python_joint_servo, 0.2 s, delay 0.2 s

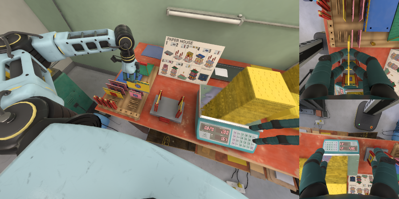R joints 148 83 -119 137 -65 105 133, 302 -281 1196, 0 0 -100, -21 98 0, 112, tips 19 -66 131, 19 66 131, -19 66 131, -19 -66 131. L joints 93 70 -94 120 -90 88 57, 411 271 1058, 0 1 -100, 99 12 0, 0, tips 19 6 130, 19 -8 131, -19 -8 131, -19 6 131. Torso joints 798. Base. Head 25 60. Camera 113 28 1481, 45 21 -87, 43 -91 0
right.servo_j([2.586, 1.450, -2.082, 2.385, -1.127, 1.827, 2.317])
right.gripper.move(0.112)
right.move_thumb(0.019, -0.066, 0.131)
right.move_index(0.019, 0.066, 0.131)
right.move_middle(-0.019, 0.066, 0.131)
right.move_ring(-0.019, -0.066, 0.131)
left.servo_j([1.616, 1.220, -1.642, 2.090, -1.577, 1.542, 0.987])
left.gripper.move(0.000)
left.move_thumb(0.019, 0.006, 0.130)
left.move_index(0.019, -0.008, 0.131)
left.move_middle(-0.019, -0.008, 0.131)
left.move_ring(-0.019, 0.006, 0.131)
torso.move(0.798)
base.move(0.000, 0.000, 0.000)
head.move(0.439, 1.047)

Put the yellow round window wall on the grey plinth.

right.servo_j([2.587, 1.453, -2.082, 2.386, -1.126, 1.828, 2.317])
left.servo_j([1.605, 0.801, -1.611, 1.866, -1.557, 1.546, 1.182])
left.move_thumb(0.019, -0.013, 0.119)
left.move_index(0.019, 0.022, 0.111)
left.move_middle(-0.019, 0.021, 0.112)
left.move_ring(-0.019, -0.023, 0.111)
